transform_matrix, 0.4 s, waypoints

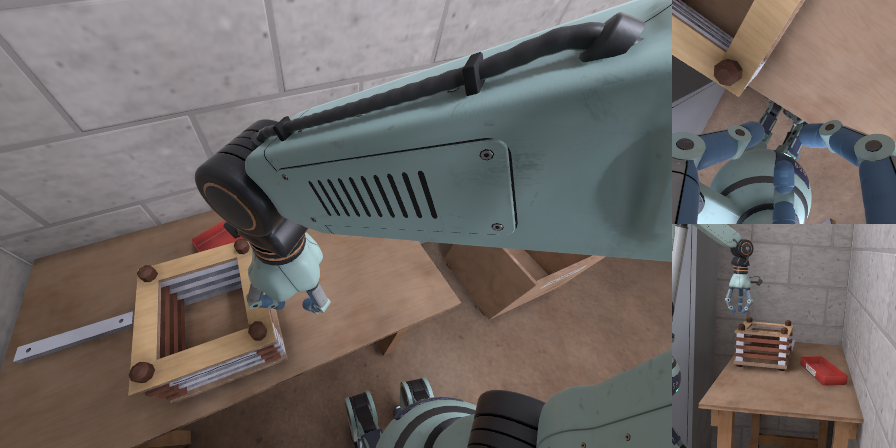R 229 218 270, 1 -1 -100, 23 -97 1, 32, tips 0 -27 145, 20 12 145, -20 11 145. Base. Head -13 53. Camera 47 194 681, 59 -13 -80, -22 -98 0
matrix: 0.973 0.232 0.006 0.229 0.232 -0.973 -0.006 0.218 0.005 0.007 -1.000 0.270; gripper: 0.032; thumb: 0.000 -0.027 0.145; index: 0.020 0.012 0.145; middle: -0.020 0.011 0.145
base: 0.000 0.000 0.000
head: -0.218 0.921

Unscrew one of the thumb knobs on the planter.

matrix: 0.966 -0.257 0.008 0.211 -0.257 -0.966 0.009 0.298 0.005 -0.011 -1.000 0.248; gripper: 0.044; thumb: 0.000 -0.030 0.146; index: 0.026 0.015 0.146; middle: -0.026 0.015 0.146
